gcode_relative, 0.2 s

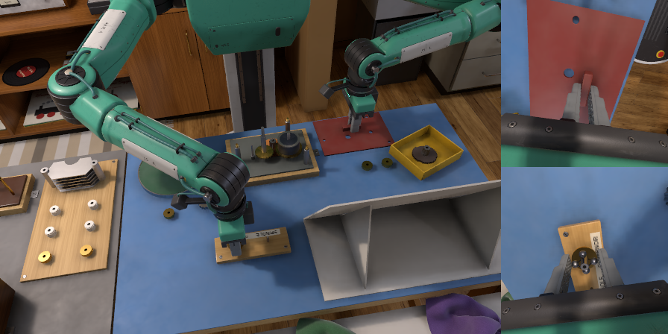R 697 -111 36, 0 -1 -100, -100 -2 0, 39. L 386 234 18, 0 0 -100, -100 -2 0, 12. Base. Camera 1145 -76 784, -65 2 -76, 12 99 -7

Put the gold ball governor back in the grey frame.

T1 G91 G1 X0.0 Y0.0 Z0.0 A0.0 B0.0 C0.0 S0.0
T2 G91 G1 X0.0 Y0.0 Z0.0 A0.0 B0.0 C0.0 S0.0
